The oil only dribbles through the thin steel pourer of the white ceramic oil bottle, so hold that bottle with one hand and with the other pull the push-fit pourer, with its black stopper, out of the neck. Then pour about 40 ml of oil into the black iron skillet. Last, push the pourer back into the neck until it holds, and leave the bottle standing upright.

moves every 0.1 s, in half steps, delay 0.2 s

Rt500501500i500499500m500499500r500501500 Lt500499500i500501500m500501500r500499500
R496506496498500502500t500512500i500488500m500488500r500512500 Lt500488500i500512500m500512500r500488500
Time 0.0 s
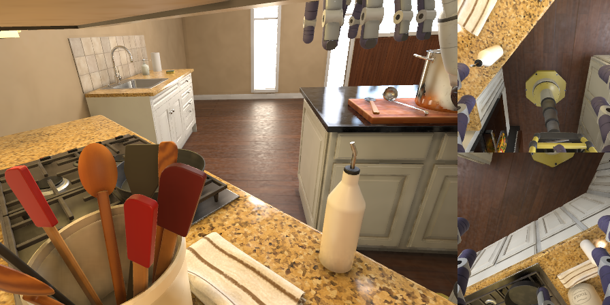C525 R594503431500600500524500403202t529383735i529616735m471616735r471384735e682451501 L553503391500600500513500599202t529617735i529383735m471383735r471617735e644461328

R492514492496498504500e495504520 L498502498e492506494
R485532485494494510500t500510499i500489499m500489499r500511499e484510543 L494504498t500490500i500511500m500511500r500489500e486510491
R471552475487490515500t500506499i500490499m500490499r500510499e473518571 L488506495t500494500i500511500m500511500r500489500e482514491
R462570464481488519500t500505500i500489500m500489500r500511500e472520581 L486506495t500495500i500511500m500511500r500489500e480514493
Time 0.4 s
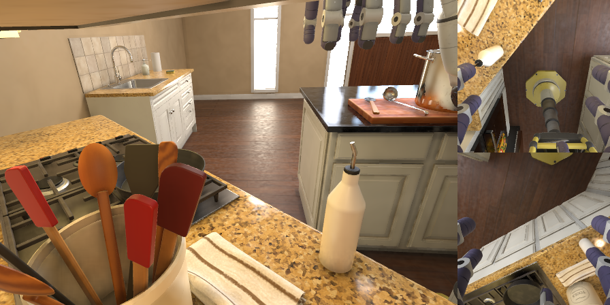C525 R592506429497600498525499403182t529396735i529604735m471603735r471396735e681452505 L553504391500600500513500599183t529604735i529396735m471396735r471604735e642462327

R456578456477486523500t500506500i500488500m500488500r500512500e483518579 L486508495t500494500i500511500m500511500r500489500e480514493
R456580452475484527500t500508500i500488500m500488500r500512500 L484510493t500493500i500511500m500511500r500489500e480516493
R456578450473484529500t500508500i500488500m500488500r500512500 L484508493t500492500i500511500m500511500r500489500e480516493
R458576450473484529500t500508500i500488500m500488500r500512500 L484508493t500492500i500511500m500511500r500489500e480516495
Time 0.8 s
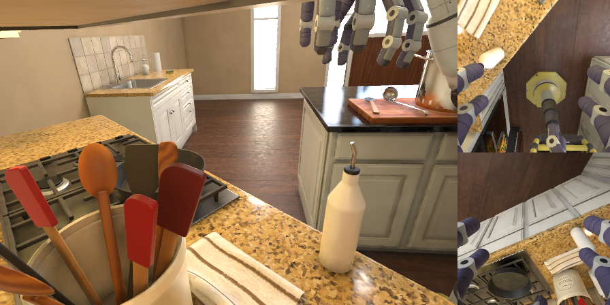C525 R582522420483597485536492407159t529404734i529589734m471589734r471411734e677456518 L550505389500600500513500599160t529596735i529410735m471410735r471590735e639465325

R458572450473484529500t500508500i500495500m500495500r500505500 L484510495t500492500i500511500m500511500r500489500e482516495
R462572450473484529500t500509500i500495500m500495500r500505500 L484510493t500491500i500511500m500511500r500489500e480516495
R464566452473484529500t500510500i500496500m500496500r500504500 L484508493t500491500i500511500m500511500r500488500e482516495
R466566452473484529500t500505500i500499500m500499500r500501500 L484508493t500491500i500512500m500512500r500488500e484514497
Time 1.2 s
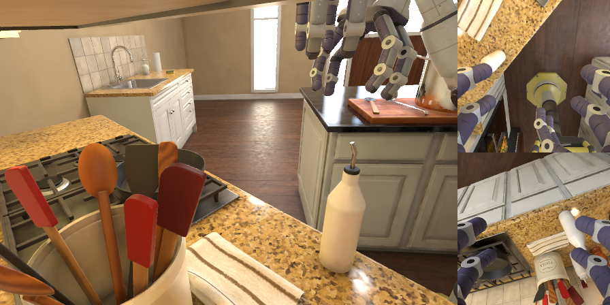C525 R573537408468589467548485414138t529415734i529579734m471579734r471421734e674459528 L547507388500600500513500599136t529585735i529424735m471424735r471576735e635468324

R468564451473484529500t500509501i500482500m500482500r500518500 L484508493t500491500i500512500m500512500r500488500
R472560453473484529500t500503500i500498500m500498500r500502500 L482508493t500490500i500512500m500512500r500488500
R476558453473484529500i500497500m500497500r500503500 L484510493t500490500i500512500m500512500r500488500
R478556457473484529500t500500499i500508500m500508500r500492500 L484510495t500489500i500512500m500512500r500488500
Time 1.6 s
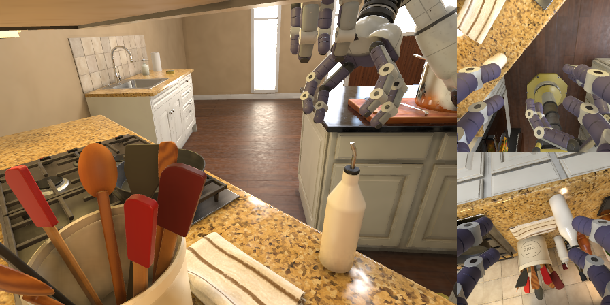C525 R566549397457574448561482423117t529425735i529568735m471568735r471432735e669464535 L543508387500600500513500599109t529573735i529438735m471438735r471562735e632471324

R480556455475484529500 L484508493t500489500i500512500m500512500r500488500
R486554455475484529500 L484508493t500488500i500512500m500512500r500488500
R488550457475484527500i500501500m500501500r500499500e510468404 L484508491t500488500i500513500m500513500r500487500
R492548462477486527500t500500501e498480398 L484508491t500488500i500513500m500513500r500487500
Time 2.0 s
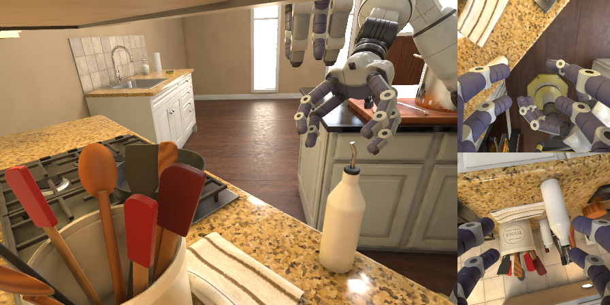C525 R561560385451551429575483436124t529425734i529575735m471575735r471425735e667464530 L540510385501600500513500599076t529557735i529455735m471455735r471545735e630473325

R491548468477486527500e474506417 L484508493t500487500i500512500m500512500r500488500
R491548470477488527500e446534450 L484510495t500487500i500506500m500506500r500494500
R495548470477486529500e419564484 L484508495t500487500i500504500m500505500r500496500
R497548472477486529500e407588512 L482508495t500498499i500503499m500503499r500497499
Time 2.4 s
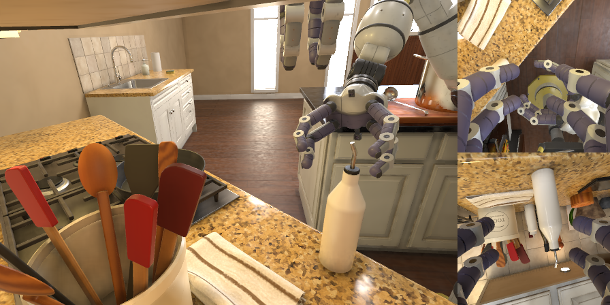C525 R560568378452532418583487446124t529425735i529575735m471575735r471425735e660466516 L537512384500600500513500599049t529542735i529467735m471467735r471533735e628475326

R503548472477486527500e398612534 L484508493t500490496i500518494m500518494r500482494
R505544476477488523500e402624548 L484510493t500495500i500501500m500501500r500499500
R505536482479490519500e418620552 L486508495t500487497i500515495m500515495r500485495
R505524488485490515500e440600547 L492504496t500477492i500528488m500528488r500472488
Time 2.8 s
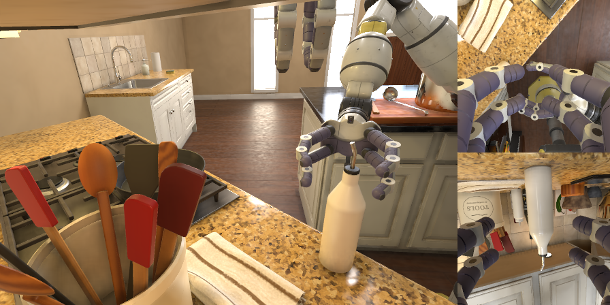C525 R561576372456510411589496455124t529425735i529575735m471575735r471425735e642486521 L533514383500600500513500599028t529531733i529478732m471478732r471522732e626476327

R504518494492494510500e460576538 Lt500502501i500493502m500492502r500507502
R500506498494496506500e479544527 L498500498
R502504500
Lr500508502
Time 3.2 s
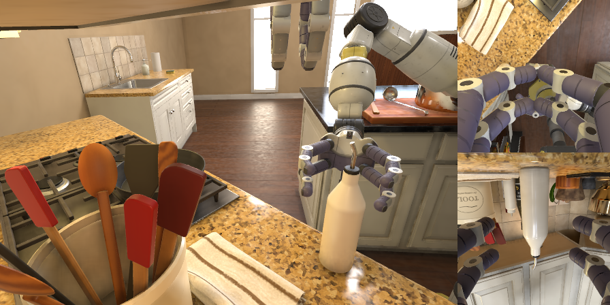C525 R562579370460500409591500460124t529425735i529575735m471575735r471425735e633502528 L532514382500600500513500599023t529527733i529478732m471477732r471523732e625477327

L500500500
Ri500499500m500499500r500501500
R496502492t500511500i500488500m500488500r500512500e494512504
R491502478e486530509
R482504459t500511500i500488500m500488500r500512500e474554509
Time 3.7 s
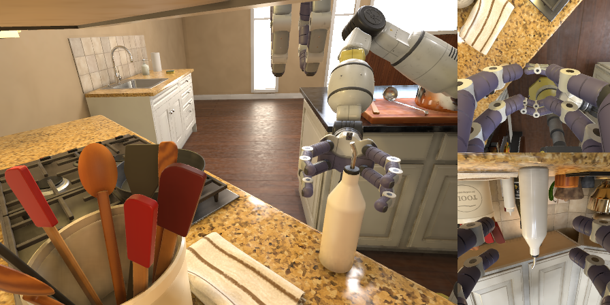C525 R562579370460500408592500460123t529425735i529574735m471574735r471426735e632503528 L532514382500600500513500599035t529531734i529470734m471469734r471530734e625477327

R474502443t500500499i500498500m500498500r500502500e468562495
R471504433t500512498i500482498m500482498r500518498
R473504429t500505500i500495500m500495500r500505500
R477504437e482514443
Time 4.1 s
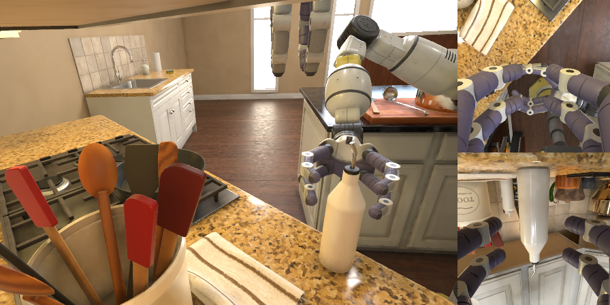C525 R558580361460500408592500460100t529436734i529562735m471562735r471438735e626514527 L532514382500600500513500599035t529531734i529470734m471469734r471530734e626477327

R478502449t500499501e488506447
R484500463e494500460
R489502475
R495500488
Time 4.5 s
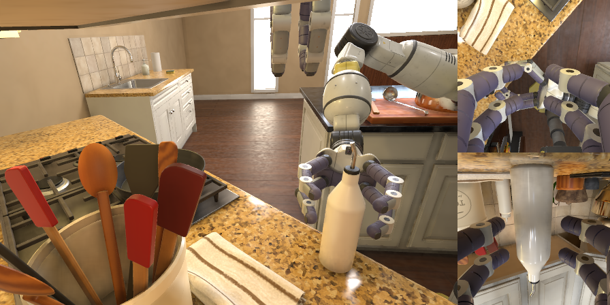C525 R553580348461500408592500461089t529442735i529557735m471557735r471443735e623517517 L532514382500600500513500599035t529531734i529470734m471469734r471530734e625477327

hold
hold
hold
Rt500501500i500499500m500499500r500501500
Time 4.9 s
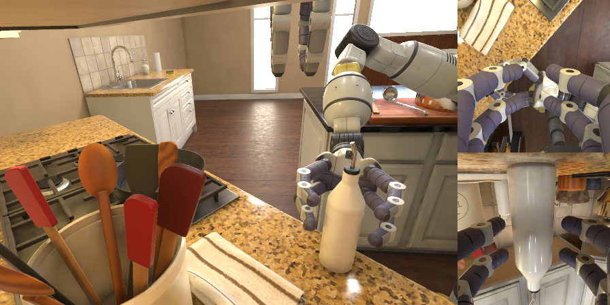C525 R552581346460500408592500460089t529443735i529557735m471557735r471443735e623517515 L532514382500600500513500599035t529531734i529470734m471469734r471530734e625477327

Rt500505500i500495500m500495500r500505500
Rt500505500
Rt500505500i500495500m500495500r500505500
Rt500505500i500495500m500495500r500505500
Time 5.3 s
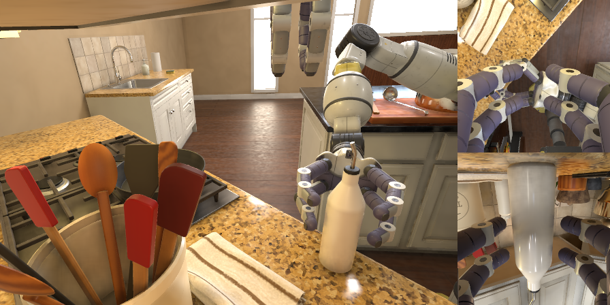C525 R552580346460500408592500460081t529446735i529554735m471554735r471446735e623517515 L532514382500600500513500599035t529531734i529470734m471469734r471530734e625477327

Rt500506500i500495500m500495500r500505500
Rt500506500i500495500m500495500r500505500
Rt500506500i500495500m500495500r500505500
Rt500506500i500495500m500495500r500505500
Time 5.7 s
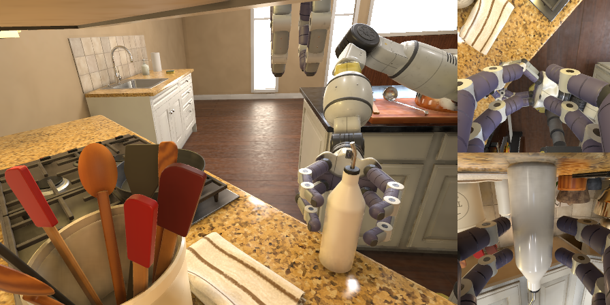C525 R552580346460500408592500460068t529454735i529547735m471547735r471453735e623517515 L532514382500600500513500599035t529531734i529470734m471469734r471530734e625477327

Rt500506500i500495500m500495500r500505500
Rt500501500i500495500m500495500r500505500
Ri500495500m500499500r500505500
Rt500503499i500498499m500498499r500501499
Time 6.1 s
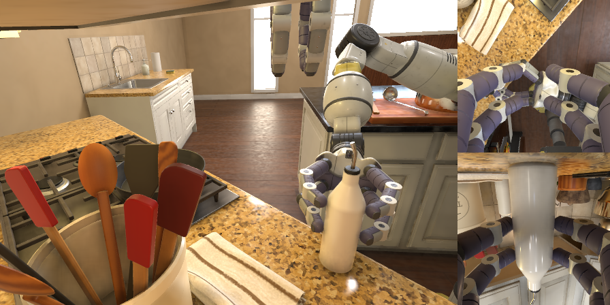C525 R552580346460500408592500460059t529458735i529543735m471543735r471457735e623517515 L532514382500600500513500599035t529531734i529470734m471469734r471530734e625477327

Rt500520494i500477493m500476493r500524493
Rt500534488i500456483m500455483r500545483
Rt500542482i500443474m500443474r500557474
Rt500541483r500555475
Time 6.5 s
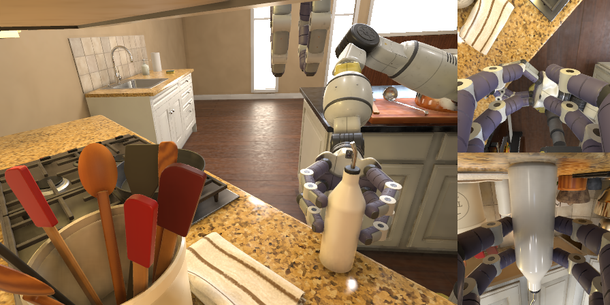C525 R552580346460500408592500460055t529461734i529541734m471541734r471460734e623517515 L532514382500600500513500599035t529531734i529470734m471469734r471530734e625477327

hold
hold
R498490504
R496476508
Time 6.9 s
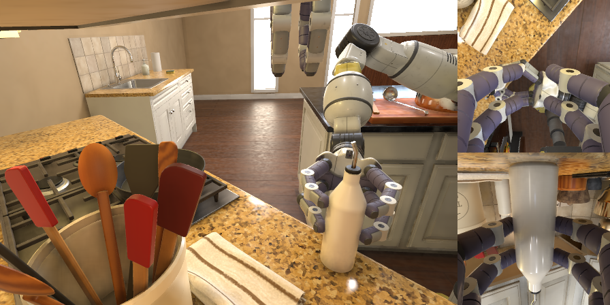C525 R552580346460500408592500460054t530462733i529541734m471541733r471461733e623517515 L532514382500600500513500599035t529531734i529470734m471469734r471530734e625477327

R489452518e515472523
R483436527t500538485m500447477r500550478e519466531
R466440551500502500500e518478551
R449456574e515496569
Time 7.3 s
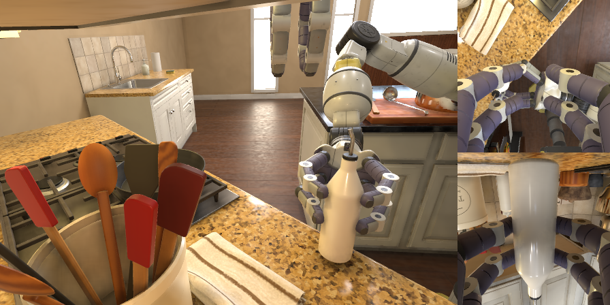C525 R550573349460500408592500460050t530463733i529539733m471538733r471464733e625513519 L532514382500600500513500599035t529531734i529470734m471469734r471530734e625477327

R438476589500502500500e511514577
R438482591500502500500e509522572
R440484589500504500500e509522568
R442484588498504502500e511516559
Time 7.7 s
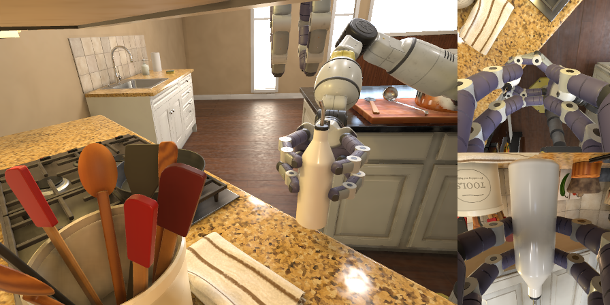C525 R539567366458501409591500458050t530463733i529539733m471538733r471464733e628514533 L532514382500600500513500599035t529531734i529470734m471469734r471530734e626477327

R449486576498504502500
R459492560500504500500
R472492537
R483494521
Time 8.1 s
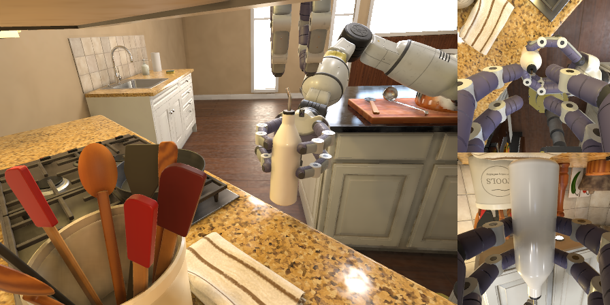C525 R528564382456500410590500456050t530463733i529539733m471538733r471464733e630516543 L532514382500600500513500599035t529531734i529470734m471469734r471530734e626477327

R494496510
R498498504
R500498500
hold
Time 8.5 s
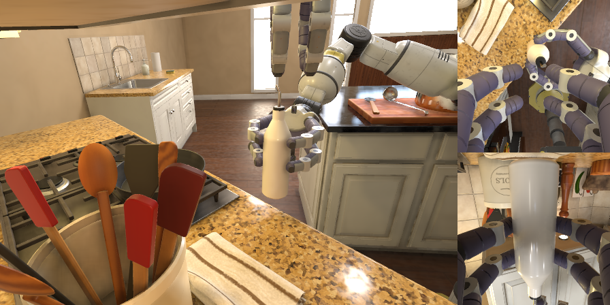C525 R526564385456500410590500456050t530463733i529539733m471538733r471464733e631517545 L532514382500600500513500599035t529531734i529470734m471469734r471530734e625477327

R500498498
R496498492 L500506500
R491496484e493498482 L500516500
R487494477e491498476 L500532500
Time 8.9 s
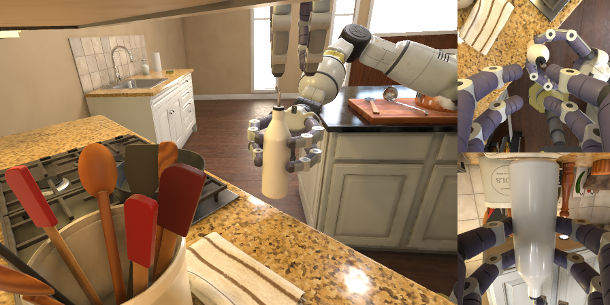C525 R526564384455500411589500455050t530463733i529539733m471538733r471464733e630517544 L532515382500600500513500599035t529531734i529470734m471469734r471530734e625477327

R489494479e493500480 L500544498
R492496490500502500500e497502488 L502550500e490514456
Re498500496 L502548500
L500544500
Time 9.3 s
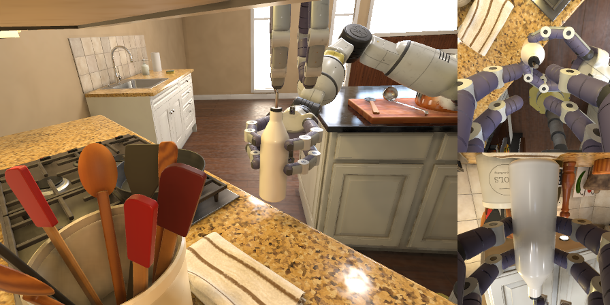C525 R523563380455500411589500455050t530463733i529539733m471538733r471464733e629517540 L532524382500600499513501599035t529531734i529470734m471469734r471530734e625478321

R502498498 L502538500
L500528500
L500516500
L500506500
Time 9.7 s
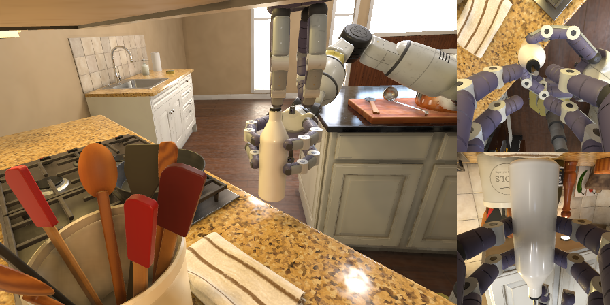C525 R523563380455500411589500455050t530463733i529539733m471538733r471464733e629517540 L532531382500600499513501599035t529531734i529470734m471469734r471530734e624479315

hold
hold
hold
Lt500496500i500504500m500504500r500496500
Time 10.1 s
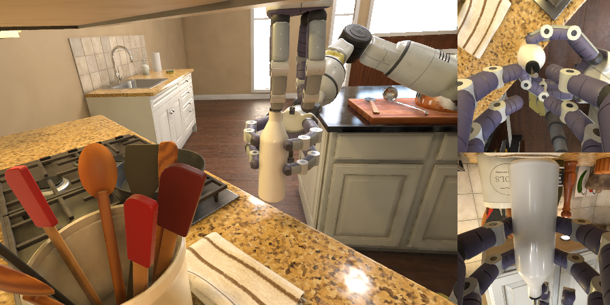C525 R523563380455500411589500455050t530463733i529539733m471538733r471464733e629517540 L532532382500600500513500599035t529531734i529470734m471469734r471530734e623480315

hold
Lt500496500i500505500m500505500r500495500
Lt500496500i500504500m500504500r500496500
Lt500496500i500504500m500504500r500496500
